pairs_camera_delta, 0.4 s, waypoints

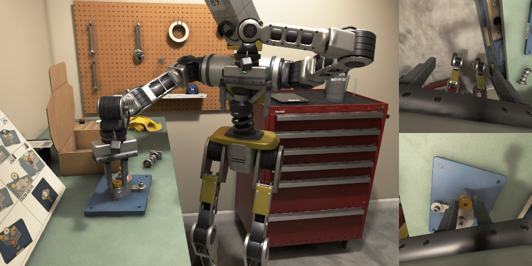R -228 135 867, -1 95 31, -86 15 -49, 30. L 123 -64 866, -1 95 31, -93 -13 35, 110. Base. Camera 472, 1 -95 -31

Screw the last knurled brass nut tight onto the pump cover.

R: position x=+0 y=-1 z=+0 rotation rx=+0.6 ry=-49.7 rz=-16.1 | L: position x=+0 y=+0 z=+1 | base forward=+0 left=+0 turn_left=+0.0
